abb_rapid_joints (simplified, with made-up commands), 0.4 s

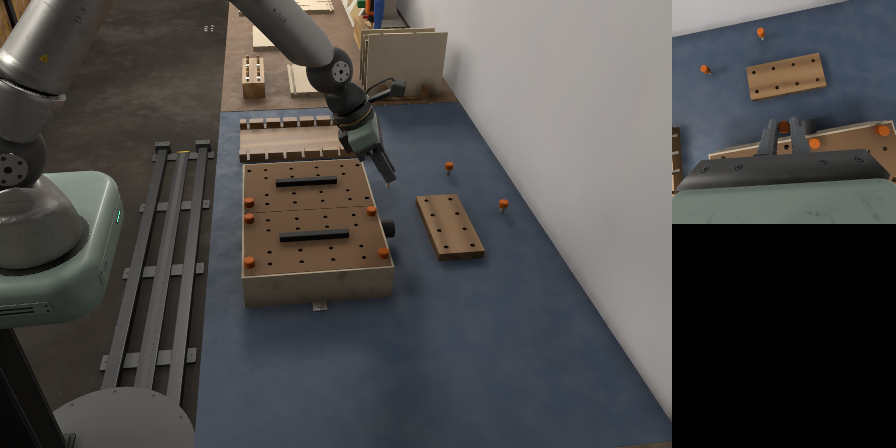R joints -25 34 -14 106 -13 14 35, 635 109 887, 48 -6 -87, -13 -99 0, 16. Torso joints 483. Base. Camera 402 -780 1458, 12 79 -60, 99 -14 1
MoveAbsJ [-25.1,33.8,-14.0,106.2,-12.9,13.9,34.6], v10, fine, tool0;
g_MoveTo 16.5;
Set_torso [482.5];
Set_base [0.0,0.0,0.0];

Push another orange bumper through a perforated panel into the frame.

MoveAbsJ [-30.8,32.5,-18.3,113.3,-13.6,9.4,37.9], v150, fine, tool0;
g_MoveTo 0.0;
